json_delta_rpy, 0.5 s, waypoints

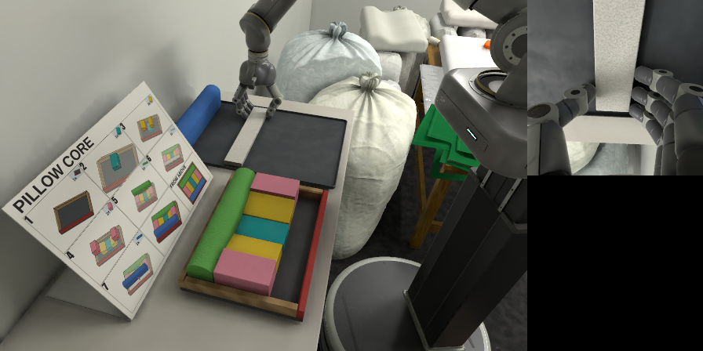R 536 -416 934, 0 0 -100, 95 -32 0, 49, tips 0 -39 176, 30 34 178, 0 34 178, -30 33 178. Base. Camera 597 624 1572, -6 -74 -66, -100 7 2

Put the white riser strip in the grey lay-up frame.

{"arm": {"position": {"x": -2.7, "y": 7.4, "z": 73.6}, "grip": 0.20, "thumb": {"thumb_x": 0.0, "thumb_y": 7.6, "thumb_z": -1.3}, "index": {"index_x": 0.0, "index_y": -5.5, "index_z": -1.0}, "middle": {"middle_x": 0.0, "middle_y": -5.6, "middle_z": -1.0}, "ring": {"ring_x": 0.0, "ring_y": -5.6, "ring_z": -1.0}}, "base": {"forward": 0.2, "left": 0.0, "turn_left": 0.0}}
